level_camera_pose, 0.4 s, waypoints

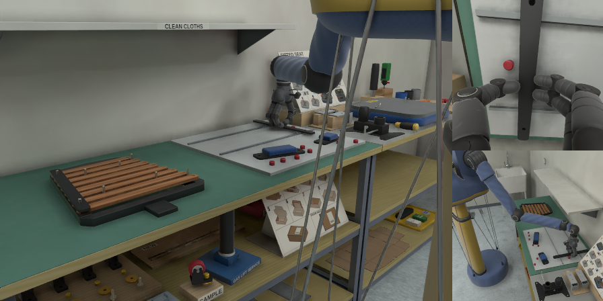R 241 413 1781, 0 100 0, -73 0 -68, 22, tips 0 -25 159, 15 20 160, -15 20 160. Base. Camera 1199, 0 28 96, 100 0 0
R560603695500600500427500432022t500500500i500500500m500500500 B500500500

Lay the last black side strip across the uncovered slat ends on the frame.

R560597694500600500427500432008t500505498i500496499m500496499
